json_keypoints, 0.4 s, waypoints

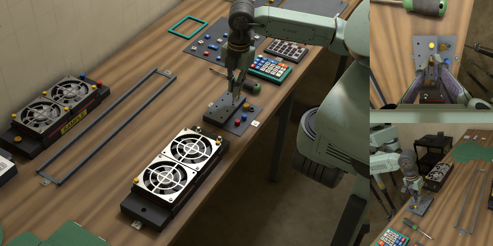R 587 -205 90, 0 0 -100, -100 -6 0, 9. Base. Camera 20 813 1025, 43 -59 -68, -80 -60 1
{"arm": {"points": [586.8, -205.7, 209.6, 601.6, -204.5, 89.7, 572.7, -206.3, 89.6]}, "base": [0.0, 0.0, 0.000]}

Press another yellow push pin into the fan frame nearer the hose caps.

{"arm": {"points": [590.0, -156.3, 256.5, 600.2, -155.4, 136.5, 579.9, -156.6, 136.5]}, "base": [-0.8, -1.0, 0.001]}
